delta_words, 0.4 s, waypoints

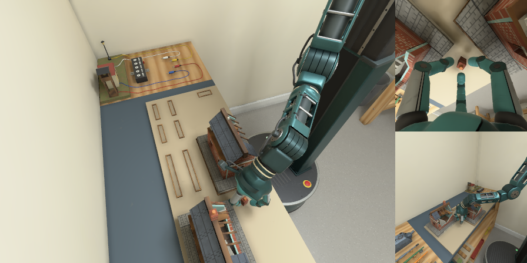R 120 652 235, -7 100 -4, 85 8 52, 33, tips 0 -25 153, 22 13 152, -21 12 152. Base. Camera 705, -3 80 60, 100 4 0

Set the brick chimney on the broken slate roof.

R down 19 near 1 tipaway 0 close 7t500504499i496497499m503498499 B500500500
